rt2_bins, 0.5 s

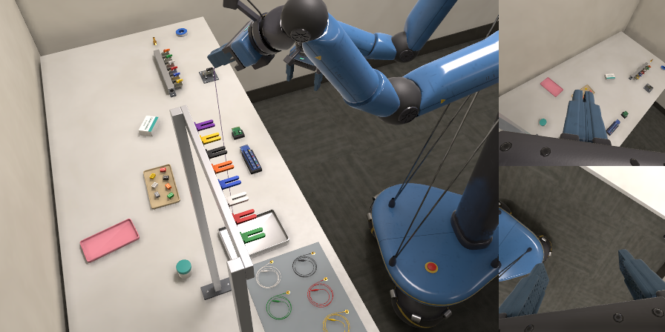R 520 -273 172, 4 1 -100, 80 -60 3, 94. L 778 246 669, 67 -45 -59, -55 -83 1, 2. Base. Camera 745 1030 1224, -1 -67 -75, -99 8 -6

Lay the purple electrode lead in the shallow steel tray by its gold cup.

0 127 128 94 128 128 128 0 128 128 128 128 128 128 255 128 128 128
